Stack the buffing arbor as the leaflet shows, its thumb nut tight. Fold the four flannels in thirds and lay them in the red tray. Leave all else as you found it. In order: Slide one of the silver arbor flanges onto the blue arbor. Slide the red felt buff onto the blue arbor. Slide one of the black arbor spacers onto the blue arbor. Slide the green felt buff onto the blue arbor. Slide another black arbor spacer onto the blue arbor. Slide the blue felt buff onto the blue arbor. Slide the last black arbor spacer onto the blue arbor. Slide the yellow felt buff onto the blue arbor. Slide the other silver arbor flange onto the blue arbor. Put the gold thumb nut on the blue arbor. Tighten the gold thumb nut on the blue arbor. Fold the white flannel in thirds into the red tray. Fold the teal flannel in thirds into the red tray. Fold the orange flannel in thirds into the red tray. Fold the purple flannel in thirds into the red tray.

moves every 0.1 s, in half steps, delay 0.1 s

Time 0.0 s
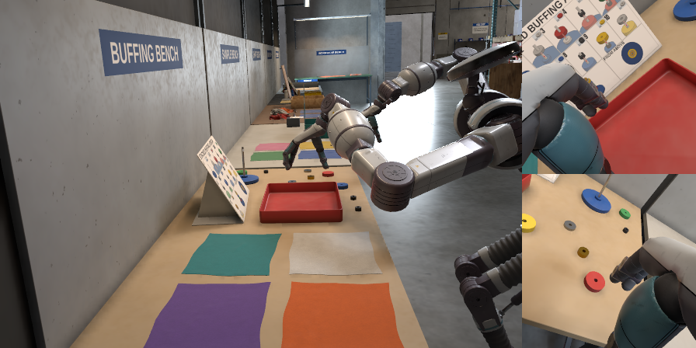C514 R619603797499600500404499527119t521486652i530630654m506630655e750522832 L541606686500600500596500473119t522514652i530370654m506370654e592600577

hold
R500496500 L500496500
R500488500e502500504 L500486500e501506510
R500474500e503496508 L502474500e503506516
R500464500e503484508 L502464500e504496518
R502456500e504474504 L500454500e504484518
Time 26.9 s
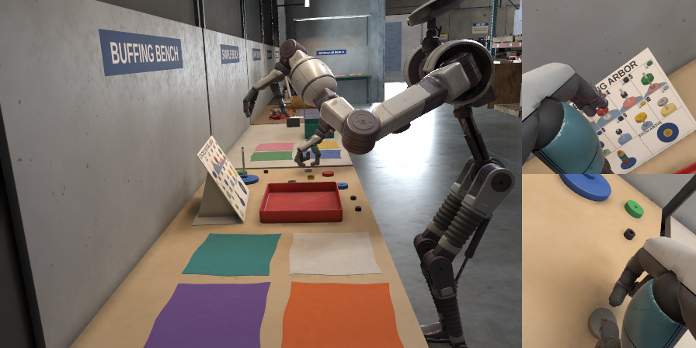C514 R555642834501600500401501510011t525535632i526579634m509555581e684597882 L504556713500600500599500490119t522514652i530370654m506370654e580568631

Rt499504501i500496501m500500510
Ri501495500
Rt500504500i500495500
Rt500503500i500495500
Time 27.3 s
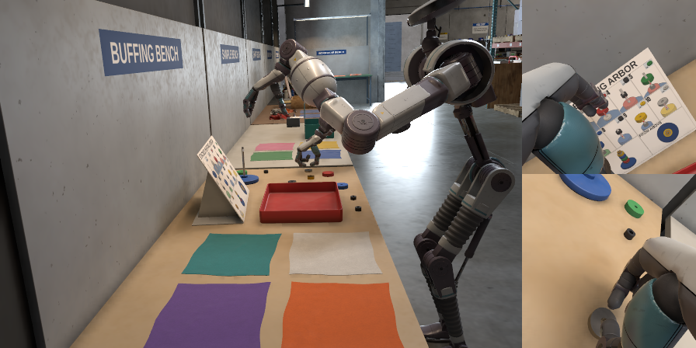C514 R555642834501600500401501510005t524539634i527574635m509554593e684597882 L504556713500600500599500490119t522514652i530370654m506370654e580568631

Rt500503500i500495500
Rt500504500i500495500
Rt500504500i500495500
Rt500505500i500496500
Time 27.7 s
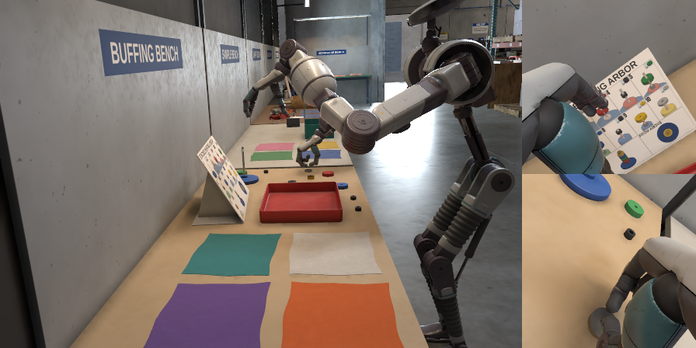C514 R555642834501600500401501510000t524543634i527568636m509554593e684597882 L504556713500600500599500490119t522514652i530370654m506370654e580568631

Rt500502500i499504500
Rt500497500i499509500
Rt500492500i498512500
Rt501489501i499511500
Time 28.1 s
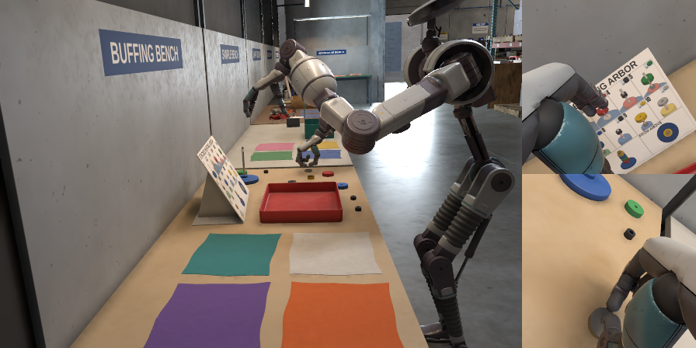C514 R555642834501600500401501510002t524542634i527575636m509554593e684597882 L504556713500600500599500490119t522514652i530370654m506370654e580568631

Rt501489500i499511499
Rt500489500i499511500
Rt500489500i499511500
Ri499507500
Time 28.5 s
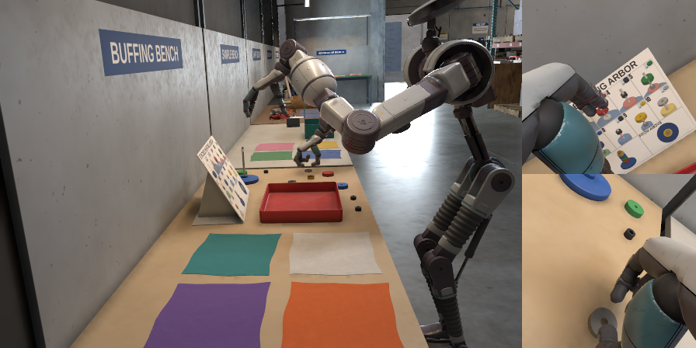C514 R555642834501600500401501510023t524528634i525589635m509554593e684597882 L504556713500600500599500490119t522514652i530370654m506370654e580568631

Rt500496499
hold
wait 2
R500502500
R500506502
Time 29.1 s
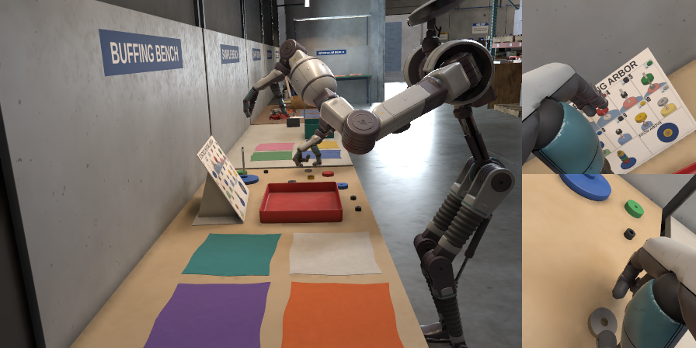C514 R555642834501600500401501510029t524524633i525592635m509554593e684597882 L504556713500600500599500490119t522514652i530370654m506370654e580568631

R502510502
R502512504
R502512502
R500512502
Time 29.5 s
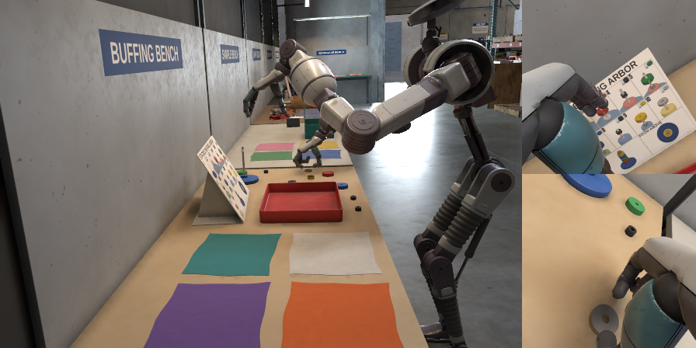C514 R555644835501600500401501510029t524524633i525592635m509554593e685597882 L504556713500600500599500490119t522514652i530370654m506370654e580568631

R500512502500500502500
R500512502
R500512500
R500508500
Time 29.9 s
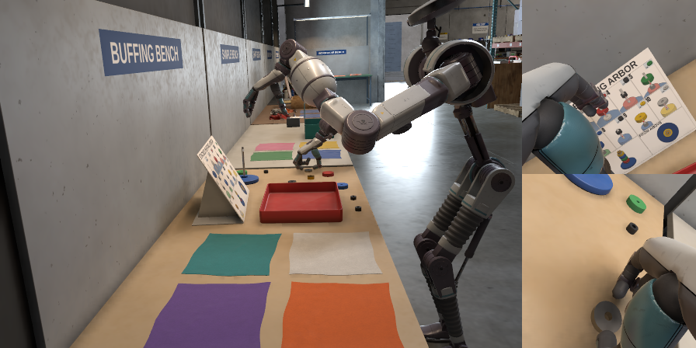C514 R555647835500600500401500510029t524524633i525592635m509554593e686598881 L504556713500600500599500490119t522514652i530370654m506370654e580568631

R500504500
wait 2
Rt500503500i500496500
Rt500504500i501495500
Rt500504500i501495500
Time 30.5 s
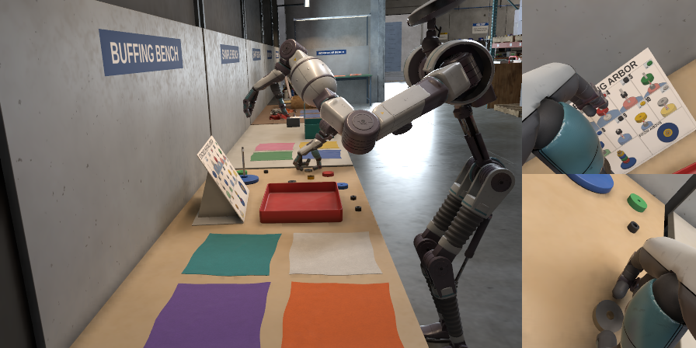C514 R555647835500600500401500510028t524525633i525591635m509554593e686598881 L504556713500600500599500490119t522514652i530370654m506370654e580568631

Rt500504500i501495500
Rt500503500i500495500
Rt500503500i500495500
Rt500503500i501495500
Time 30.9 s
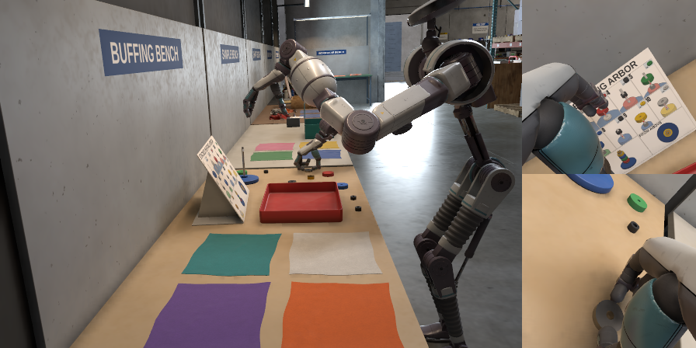C514 R555647835500600500401500510019t524530633i525584635m509554593e686598881 L504556713500600500599500490119t522514652i530370654m506370654e580568631

Rt500500499i500498499m500500499
Rt501504499i501495498m500500497
R500502500t501508497i501493496m500499496
Ri501492496m500500496
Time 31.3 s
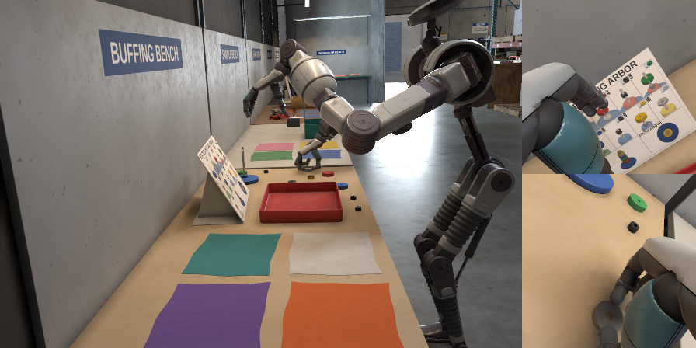C514 R555647835500600500401500510018t524530633i526582635m509554592e686598881 L504556713500600500599500490119t522514652i530370654m506370654e580568631

Rt500510496i501489496m500500496
Rt500509497i502489496m500500496
Rm500500496
Rm500500496
